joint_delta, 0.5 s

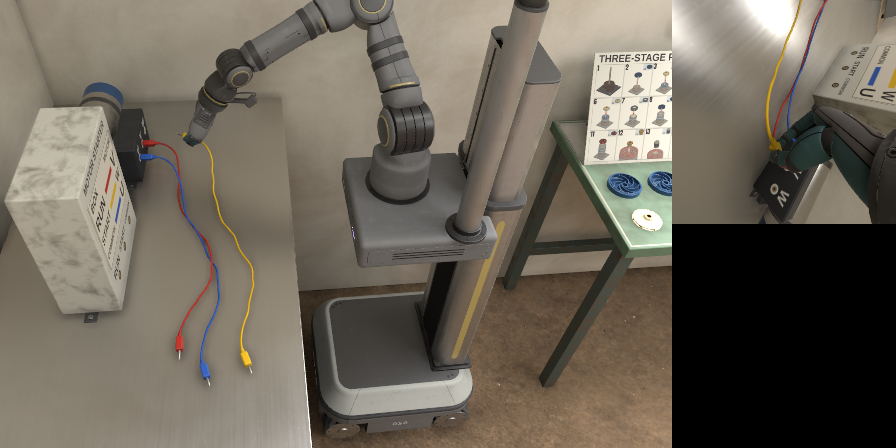R joints 80 42 78 111 -58 30 -58, 528 -127 80, 43 -54 -72, 42 83 -37, 1, tips 13 30 104, 13 49 105, 6 38 53. Torso joints 556. Base. Camera 357 981 943, -11 -68 -73, -99 12 4

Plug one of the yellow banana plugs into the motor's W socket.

R408718500228532720082499t503522490i505477489m500499501 B500500500
